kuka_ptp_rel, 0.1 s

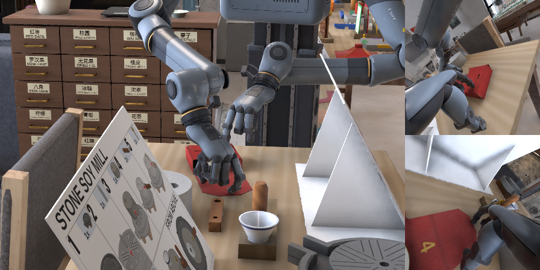R joints 56 20 -67 63 65 -43 -13, 648 30 11, 3 -8 -100, 48 87 -5, 38, tips 18 9 114, 27 82 114, 6 44 75, -13 40 67. L joints 13 40 -69 122 -16 -67 68, 411 15 42, 14 -5 -99, -95 28 -15, 50, tips 17 -1 123, 28 -92 125, 6 -44 75, -13 -40 67. Torso joints 682. Base. Camera 1903 438 555, -90 -31 -31, -33 94 1

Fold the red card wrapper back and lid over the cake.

R: PTP_REL {A1 0.58, A2 -0.77, A3 0.52, A4 -1.67, A5 1.93, A6 -0.93, A7 -1.38}
R: GRIP(36.3)
L: GRIP(49.5)
